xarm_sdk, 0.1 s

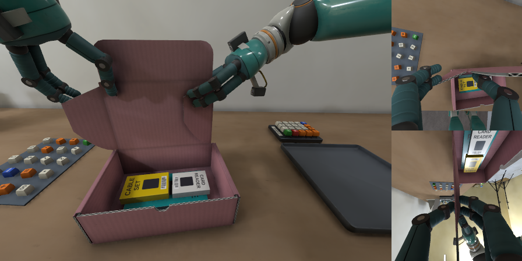R 498 1 195, -14 83 -54, -99 -17 0, 3, tips 0 -9 144, 12 11 146, -12 12 145. L 466 192 210, 42 -13 -90, 3 -99 15, 58, tips 0 38 146, 12 -36 147, -12 -36 146. Base. Head 0 28. Camera 199 0 274, 88 0 -47, 0 -100 0
right.set_servo_cartesian([498.2, 1.3, 195.4, -179.9, 57.2, -80.3])
right.set_gripper_position(23)
right.move_thumb(0.0, -9.3, 143.6)
right.move_index(11.5, 10.7, 146.1)
right.move_middle(-11.5, 11.9, 144.9)
left.set_servo_cartesian([465.9, 191.7, 210.1, 170.3, -24.2, 5.6])
left.set_gripper_position(388)
left.move_thumb(0.0, 38.3, 145.5)
left.move_index(11.5, -36.5, 146.8)
left.move_middle(-11.5, -36.4, 146.4)
base.move(0.0, 0.0, 0.0)
head.move(0.1, 28.0)

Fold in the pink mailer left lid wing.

right.set_servo_cartesian([498.1, 1.1, 195.2, -179.7, 57.2, -80.2])
right.set_gripper_position(0)
right.move_thumb(0.0, 5.3, 136.6)
right.move_index(11.5, -5.2, 139.1)
right.move_middle(-11.5, 2.1, 140.9)
left.set_servo_cartesian([460.5, 190.3, 210.1, 168.9, -24.2, 16.3])
left.set_gripper_position(297)
left.move_thumb(0.0, 27.9, 144.1)
left.move_index(11.5, -29.0, 145.8)
left.move_middle(-11.5, -28.9, 145.9)
base.move(0.1, 0.0, 0.0)
